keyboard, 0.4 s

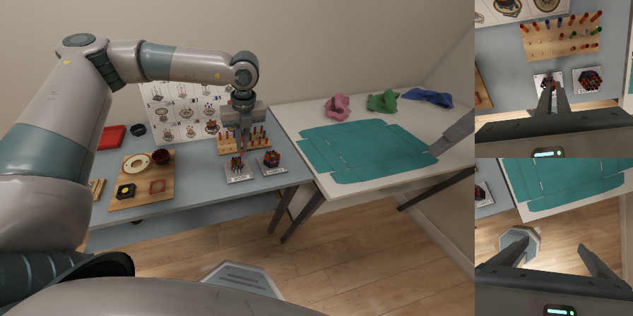R 498 247 226, 0 100 0, 98 0 -19, 128. L 16 406 405, 0 100 1, 97 0 23, 11. Base. Head 11 49. Camera 511, 0 75 66, 100 0 0

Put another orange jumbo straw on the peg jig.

L> f2 s4 x3
